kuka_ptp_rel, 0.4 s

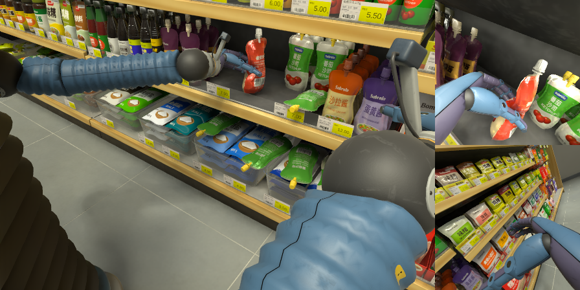R joints 30 24 -35 106 3 -32 110, 797 -17 657, 45 86 -26, 89 -46 0, 116, tips 15 -27 139, 23 111 142, 6 111 142, -11 111 137. L joints 2 27 2 101 141 51 -34, 695 595 494, 91 9 -40, 8 -100 -3, 46, tips 14 1 143, 23 -57 142, 6 -62 142, -11 -56 138. Torso joints 210. Camera 468 -317 866, 10 81 -58, 99 -13 -2

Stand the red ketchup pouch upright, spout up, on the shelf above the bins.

L: PTP_REL {A1 -3.60, A2 5.72, A3 -1.11, A4 1.16, A5 5.59, A6 -8.87, A7 -0.68}
L: GRIP(30.6)
